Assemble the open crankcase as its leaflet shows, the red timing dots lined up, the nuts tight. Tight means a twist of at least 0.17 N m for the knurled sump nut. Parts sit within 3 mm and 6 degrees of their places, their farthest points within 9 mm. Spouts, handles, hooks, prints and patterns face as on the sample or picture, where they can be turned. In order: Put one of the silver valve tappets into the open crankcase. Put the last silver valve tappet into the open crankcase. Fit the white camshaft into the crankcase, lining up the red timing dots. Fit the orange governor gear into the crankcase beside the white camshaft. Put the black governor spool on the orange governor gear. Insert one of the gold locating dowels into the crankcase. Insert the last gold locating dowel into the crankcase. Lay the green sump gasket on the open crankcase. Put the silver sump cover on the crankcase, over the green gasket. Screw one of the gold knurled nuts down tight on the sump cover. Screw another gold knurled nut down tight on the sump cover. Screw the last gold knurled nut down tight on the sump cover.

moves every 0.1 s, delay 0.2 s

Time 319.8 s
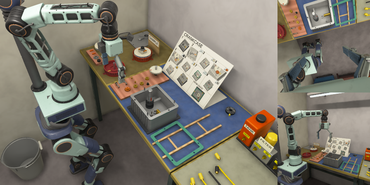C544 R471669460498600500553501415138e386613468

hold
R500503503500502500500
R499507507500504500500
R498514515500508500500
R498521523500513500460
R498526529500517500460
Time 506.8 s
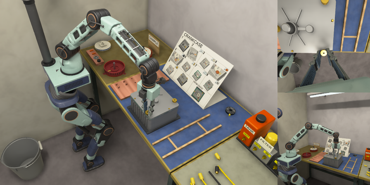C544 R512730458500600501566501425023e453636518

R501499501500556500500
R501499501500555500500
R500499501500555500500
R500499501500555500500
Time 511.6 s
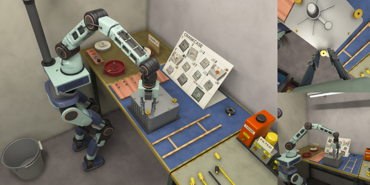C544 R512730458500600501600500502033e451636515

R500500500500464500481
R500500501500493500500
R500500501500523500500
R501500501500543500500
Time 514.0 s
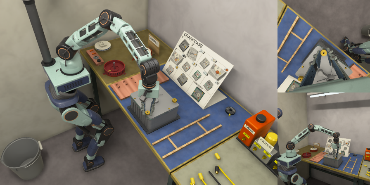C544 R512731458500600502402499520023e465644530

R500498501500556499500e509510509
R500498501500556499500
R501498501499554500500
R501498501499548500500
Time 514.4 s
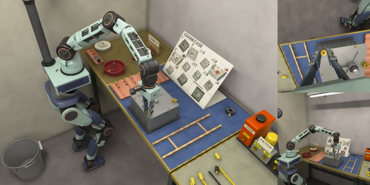C544 R512731458500600502449498586023e469648532

R500498502499538500500
R500498502499522500500
R500498502499508500500
hold
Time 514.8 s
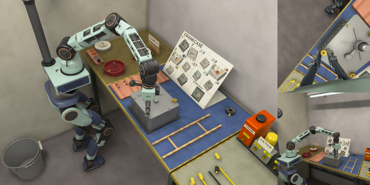C544 R512731458500600502511498599023e472652534

hold
R500498502499484500510
R500498501499467500500
R500498501499455500500e495492498
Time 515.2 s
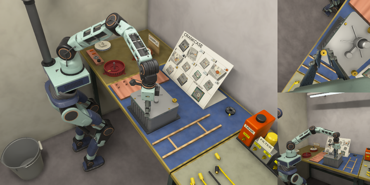C544 R512731458500600502512498599023e472652535

R500500499500448500500
R500501499500444500500
R499500499500445500500
R499500500500444500500
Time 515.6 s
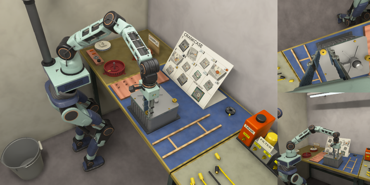C544 R512730458500600502446498584033e470649533

R500500500500444500500e493492495
R500500500500445500500
R500501500500445500500
R500500500500445500500
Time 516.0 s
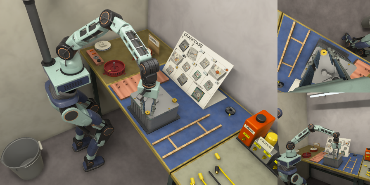C544 R512730458500600502401500516033e466645530

R500499500500445500500
R500500500500444500500
R500500499500445500500
R500500500500445500500e493496493
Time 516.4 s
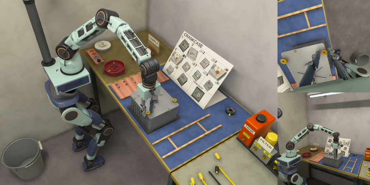C544 R512730458500600502421501438033e462641527

R500500500500444500500
R500501501500445500500
R500500500500445500500
R500500500500444500500
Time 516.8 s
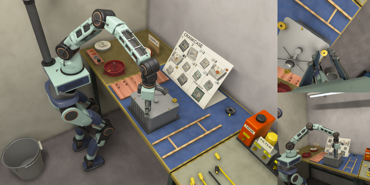C544 R512730458500600501493501400033e458639523

R500500500500444500500
R500500500500445500500
R500500500500445500500
R500500500500444499500e493498493
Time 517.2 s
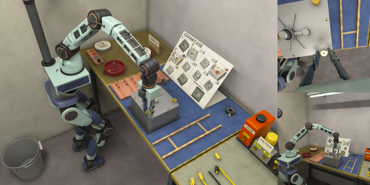C544 R512730458500600501569501427033e454637519

R500500500500445499500
R500500501500445500500
R500500500500446500500
R500500500500452500500
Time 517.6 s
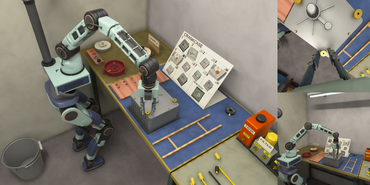C544 R512730458501600502600499502033e451636516

R500500500500464500480
R500500500500493500500
R500500500500523500500
R501500501500543500500
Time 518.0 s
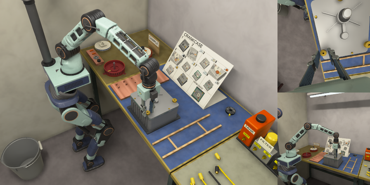C544 R512730458500600502582499558030e448636512

R501500501500552500500
R501500501500555500500
R501500501500555500500
R501500501500556500500
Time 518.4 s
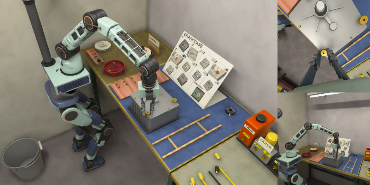C544 R512730458500600502600500497023e450636514

R501500501500556500500
R501500501500555500500e511503512
R501499501500555500500
R501499501500556500500
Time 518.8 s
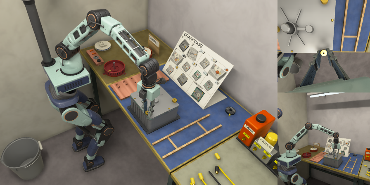C544 R512730458500600501565501424023e453637518

R501499501500556500500
R501499501500555500500
R501499501500556500500
R501499501500556500500
